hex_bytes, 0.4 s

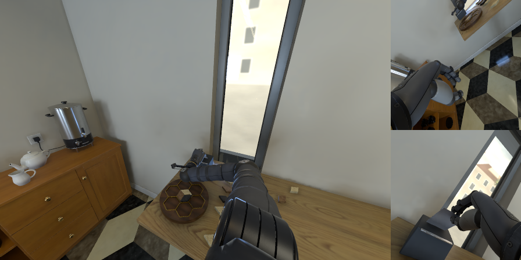R 33 508 739, 36 54 76, 23 -84 49, 0, tips 15 42 123, 24 52 125, 6 54 125, -9 41 58, -21 41 53. L -552 465 -58, -3 99 16, -37 14 -92, 20, tips 15 -30 124, 24 -65 125, 6 -65 125, -10 -40 66, -21 -39 59. Base. Head -63 24. Camera 654, 0 40 92, 100 0 0

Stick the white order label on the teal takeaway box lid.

8038277EC800800800FFF8008008008008008008008008007F48037F17F18197DE800800800800800800CAE800800800800800800800800800800800800800800800800800800800800
